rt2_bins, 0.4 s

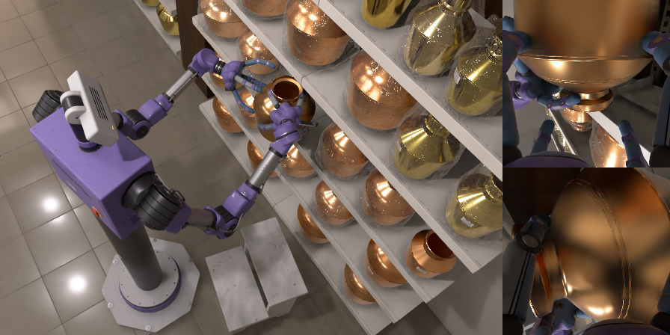R 766 -178 1077, 70 54 -47, -69 35 -63, 195, tips 0 -80 190, 139 0 161, -2 139 161, -90 11 184. L 756 -50 1095, 31 -94 -13, 64 31 -70, 183, tips 0 106 178, 105 2 177, 0 -97 180, -97 0 180. Camera -235 -795 2514, 41 31 -86, 67 -74 5

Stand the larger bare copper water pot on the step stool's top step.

0 64 129 121 129 129 127 14 128 128 128 128 128 128 128 128 128 128 128 128 64 130 121 128 129 128 45 128 125 128 123 128 129 128 132 129 132 128 129
